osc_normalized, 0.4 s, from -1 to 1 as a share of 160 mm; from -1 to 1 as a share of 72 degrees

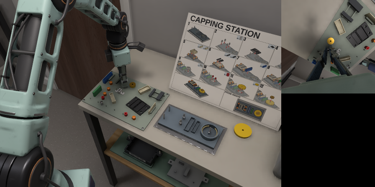R 548 -175 28, 0 0 -100, -97 -26 0, 11. Base. Camera -205 -255 775, 67 1 -74, -5 -100 -6

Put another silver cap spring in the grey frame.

[-0.006, -0.007, 0.100, 0.000, 0.000, 0.000, 0.90, 0.000, 0.000, 0.000]
